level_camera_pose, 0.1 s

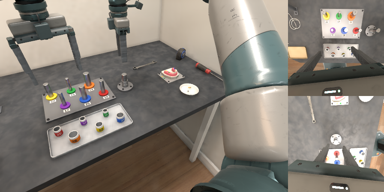R -96 322 658, -1 100 0, 33 0 -94, 55. L -278 276 444, 0 100 0, 77 0 63, 128. Camera 498, 0 64 76, 100 0 0
R476580414499600500533500406055 L430569361500600500577500563128

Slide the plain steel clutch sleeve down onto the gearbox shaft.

R476579414500600500533500406055
